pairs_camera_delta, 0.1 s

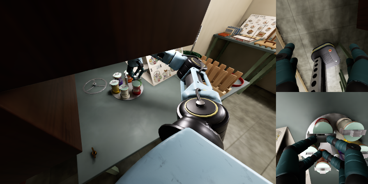R -17 -106 619, 0 70 72, -90 31 -30, 16, tips 18 -17 130, 19 16 131, -19 6 127, -19 -5 127. L -450 512 39, 0 69 72, -30 -69 66, 112, tips 19 66 131, 19 -66 131, -19 -66 131, -19 66 131. Base. Head -47 46. Camera 516, 0 -69 -72

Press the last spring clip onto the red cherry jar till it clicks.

R: position x=-1 y=+0 z=+1 rotation rx=+0.3 ry=+0.0 rz=+0.0 grip=-15 thumb thumb_x=+0 thumb_y=+16 thumb_z=-6 index index_x=+0 index_y=-22 index_z=-10 middle middle_x=+0 middle_y=-12 middle_z=-7 ring ring_x=+0 ring_y=+12 ring_z=-7 | L: position x=+0 y=+0 z=+0 | base forward=+0 left=+0 turn_left=+0.0 | head pan=+0.1 tilt=+0.0
